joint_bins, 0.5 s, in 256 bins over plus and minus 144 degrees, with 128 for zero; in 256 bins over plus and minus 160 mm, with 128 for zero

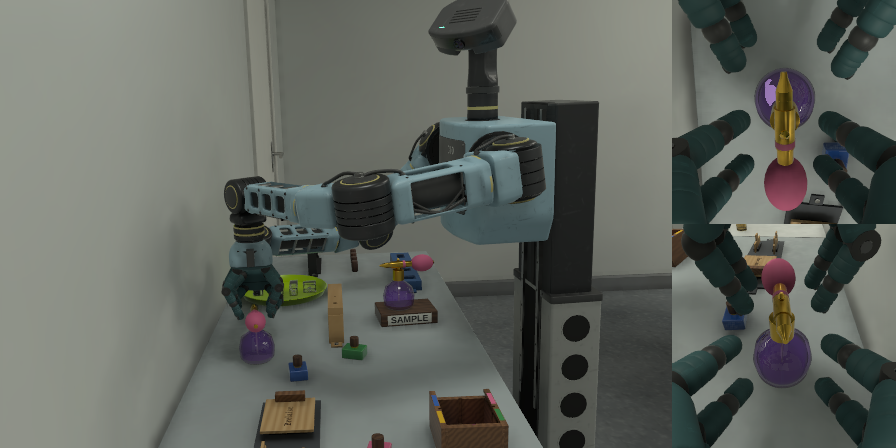R joints 35 19 -33 72 95 -71 14, 534 -7 90, 1 91 -41, 100 -1 1, 55, tips 18 -37 131, 19 34 131, -19 32 132, -19 -32 132. L joints 82 19 -86 76 -98 89 -122, 533 64 117, 0 0 -100, -100 -4 0, 47, tips 18 32 131, 19 -31 131, -19 -31 131, -19 31 131. Torso joints 695. Base. Camera 466 1293 531, -8 -98 -21, -100 9 -4

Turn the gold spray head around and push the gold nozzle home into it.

126 139 125 145 123 127 140 163 128 128 128 128 128 128 128 128 128 128 128 128 134 128 131 128 132 134 128 114 128 128 128 128 128 128 128 128 128 128 128 128 128 128 128 128
